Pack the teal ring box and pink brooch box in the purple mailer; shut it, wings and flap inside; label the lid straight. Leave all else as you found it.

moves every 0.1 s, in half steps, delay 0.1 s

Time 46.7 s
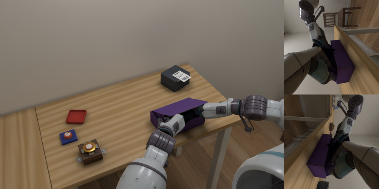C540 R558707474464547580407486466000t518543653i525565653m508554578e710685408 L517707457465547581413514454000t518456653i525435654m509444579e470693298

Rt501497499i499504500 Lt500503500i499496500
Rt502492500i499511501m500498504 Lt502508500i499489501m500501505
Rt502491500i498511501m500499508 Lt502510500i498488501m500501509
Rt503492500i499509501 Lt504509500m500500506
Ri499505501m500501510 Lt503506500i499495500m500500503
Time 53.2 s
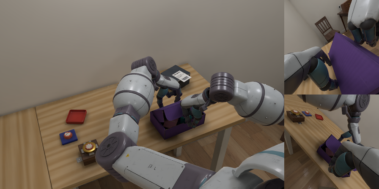C540 R548706445506600493435509575000t521549653i525566655m509554586e670693421 L526712490500600500410500456039t523483653i522401655m509445593e479662373

R516462468511500509500 Lt499499500i499501500
R507438483511500509500 Lt498499500
R500430496508500508500
R497434503503500503500i501497500
R494438515502500501500 Lt499500500
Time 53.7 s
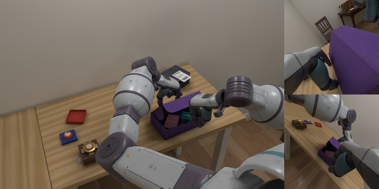C540 R551693439498600503435496576000t521550652i525566655m509554586e671692422 L526712490500600500410500456038t522482653i521402655m509445593e479662373

R490442519502500501500 L500500500
R492464514502500501500
R498488504e498490510
hold
hold
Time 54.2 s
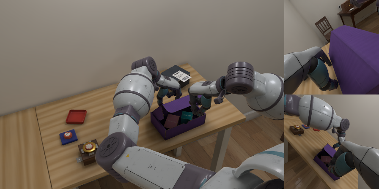C540 R549683442497600504435495576000t521549652i526566656m509554586e667688426 L526712490500600500410500456038t521482653i521402655m509445593e479662373

R484484539506498507500t500502499i500498499 L501500498
R466468575512498512500t500497500i499503500m500500501 L500500496500498500500
R462470584515500515500t500488501i498516502m500500505
R469480574517500516500t500482500i498519500m500500507 L501502498
R477490555516500513500 L502502496
